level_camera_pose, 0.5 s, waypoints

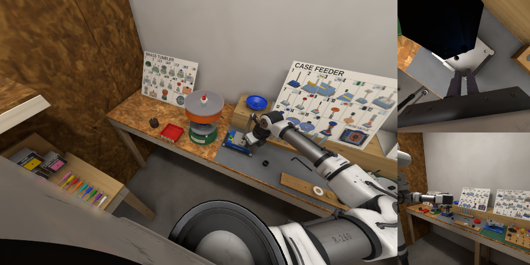R 257 609 425, -8 98 18, 90 0 44, 13. Base. Camera 670, 0 77 64, 100 0 0
R564652356492598518590500544013 B500500500

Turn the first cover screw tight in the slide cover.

R564652356483598507533499595009
